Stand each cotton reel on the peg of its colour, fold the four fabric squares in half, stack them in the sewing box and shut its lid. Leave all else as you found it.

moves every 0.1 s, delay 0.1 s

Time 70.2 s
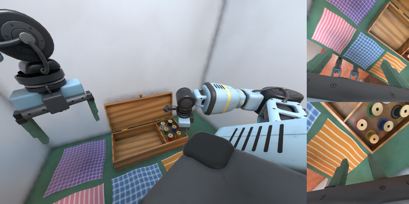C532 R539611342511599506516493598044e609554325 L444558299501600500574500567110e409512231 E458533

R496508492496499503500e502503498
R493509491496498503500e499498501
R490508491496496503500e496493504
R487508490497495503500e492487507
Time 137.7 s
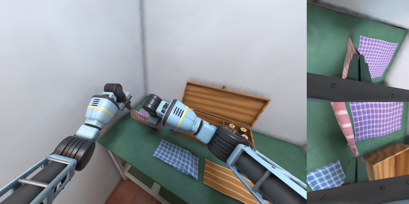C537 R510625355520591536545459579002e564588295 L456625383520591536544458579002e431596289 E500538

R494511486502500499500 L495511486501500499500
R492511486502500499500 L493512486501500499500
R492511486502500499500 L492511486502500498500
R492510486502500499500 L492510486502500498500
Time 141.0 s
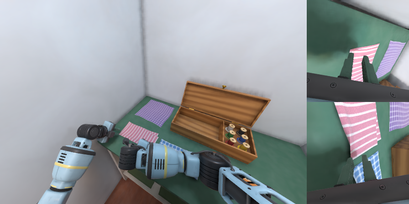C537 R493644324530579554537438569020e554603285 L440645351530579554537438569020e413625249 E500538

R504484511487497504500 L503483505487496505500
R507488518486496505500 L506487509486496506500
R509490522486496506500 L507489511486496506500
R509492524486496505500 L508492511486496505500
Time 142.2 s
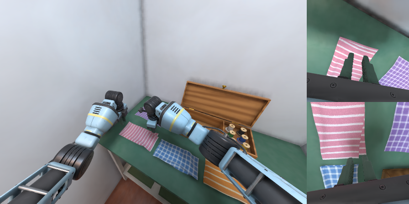C537 R502637352501600502525497597020e555587295 L448637365501600503526497597020e432596289 E500538

R502500506
hold
hold
R500500500500500500500
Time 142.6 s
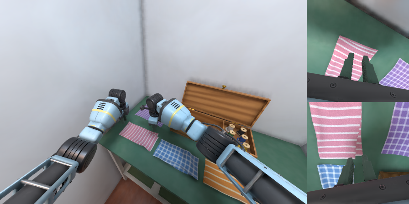C537 R502637354501600500524500597020e553585296 L449637365500600501525500597020e434594291 E500538

hold
hold
B508503494
B521507483
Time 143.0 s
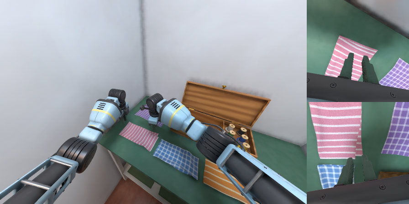C537 R502637354500600500524500597020e553585297 L449637366500600501525499597020e433594292 E500538

B534511471
B545514462
B553517456
B555517454
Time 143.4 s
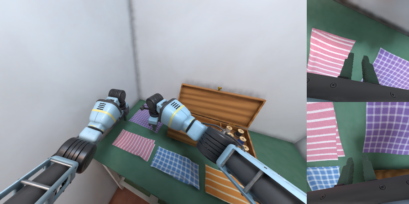C537 R502637354500600500524500597020e553585296 L449637365500600501525499597020e434594291 E500538

B553516455
B547515460
B537512469
B524508479
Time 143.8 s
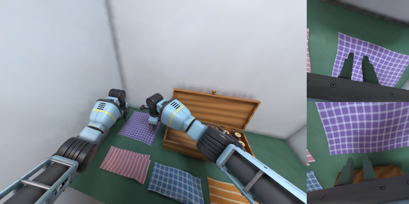C537 R502638353500600500524500597020e553585293 L449638365500600500525500597020e434594287 E500538

B510503491
hold
hold
hold
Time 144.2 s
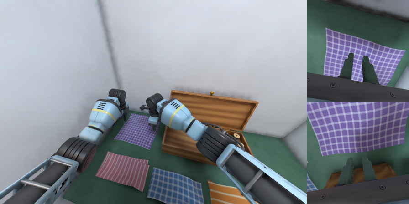C537 R502637354500600500524500597020e553585296 L449637366500600501525500597020e434594291 E500538

hold
hold
hold
hold
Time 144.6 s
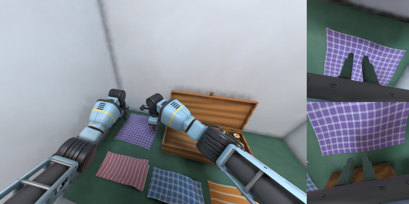C537 R502637353500600500524500597020e553585296 L449637365500600501525499597020e434594291 E500538

R500504499e499506499 L500504499e502505500
R500515498499500500500e498521499 L500516498499500500500e507518500
R500525497498500500500e498535500 L501525498498500500500e510532500
R500525499e499540501 L501525499e510538501
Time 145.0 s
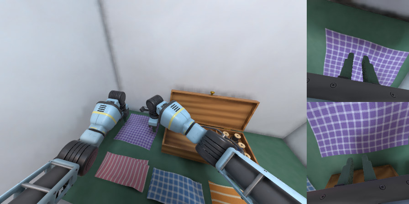C537 R502640349500600498524502597020e553590292 L449640361500600499525501597020e436597287 E500538

R500517502501500500500e499537502 L500516502501500500500e510535502
R499509503502500500500e499531502 L500509503e511529502
R500501503e498518501 L500500503502500500500e512516502
R500495502501500500500e498505500 L500495502e508504500
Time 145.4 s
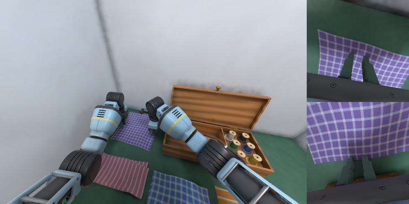C537 R502636344500600499524501597020e552592287 L449636356500600499525500597020e440599282 E500538

hold
hold
hold
R501502502500500500526 L498501504500500500526
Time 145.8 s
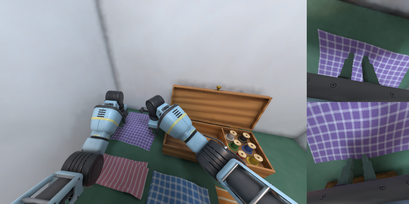C537 R502634345500600500524500597020e552593287 L449634357500600501525499597020e442600282 E500538

R501502505 L496501508
R502503507 L494502512
R502505507 L493504515499500500500
R502507505500501500500 L494507513
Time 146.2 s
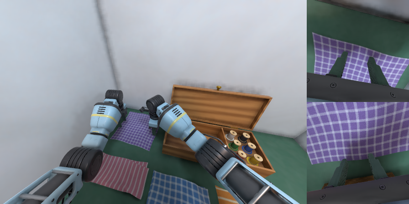C537 R503636347500600500524500597046e551591288 L446635362500600500525500597046e441594286 E500538

R501508503 L496509510
R501507501 L498510505
R500504501 L499507502
R500502500 L500504500
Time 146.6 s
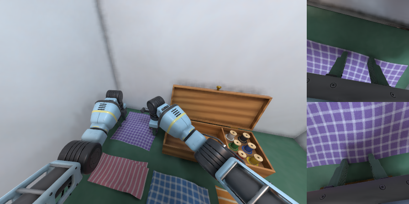C537 R503638348500600500525500597046e550591287 L445639364500600500525500597046e440591288 E500538

R500501500
hold
hold
R500502500 L500502500
R500504500 L500504500
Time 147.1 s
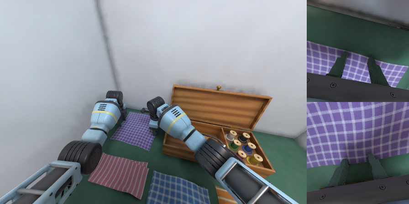C537 R503639348500600500525500597046e550592287 L445639364500600500525500597046e440592288 E500538

R500504499 L500505500
R500504499 L500504500
R500504500500500500500
hold
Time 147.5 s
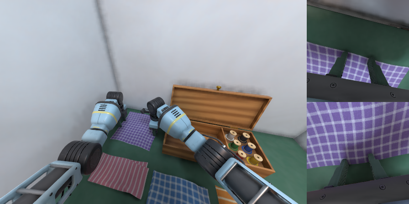C537 R503639349500600500525500597046e550592288 L445641365500600500525500597046e440592288 E500538

hold
hold
R500503500
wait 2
R500503500500500500495 L500503500499500500495
hold
R500503500500500500495 L500503500500500500495
L500503500500500500495
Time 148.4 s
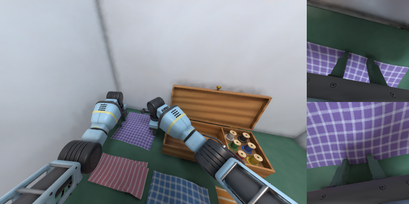C537 R503639348500600500525500597041e550592287 L445640365500600500525500597041e440591288 E500538

R500503500500500500495 L500503499499500501495
L500503500499500500495
R500503500500500500495 L500503500500500500495
L499503499500500500495
